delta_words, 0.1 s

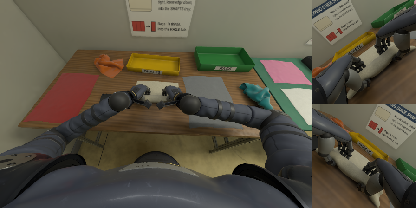R 54 482 335, -19 96 21, -16 -24 96, 35, tips 16 24 124, 21 73 126, 4 74 125, -13 71 121, -28 71 109. L -53 482 341, 21 96 18, -26 23 -94, 35, tips 17 -24 124, 21 -77 125, 4 -71 125, -13 -69 122, -28 -71 109. Base. Head 3 58. Camera 1351, 0 85 53, 100 0 0

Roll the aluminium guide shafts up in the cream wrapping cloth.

R right 1 down 5 away 2 tipaway 0 close 1t499500501i500498500m500501500r500500500l500501500 L down 5 away 2 tipaway 0 close 1t498501500i500500500m500501500r500500500l500500500 B500500500
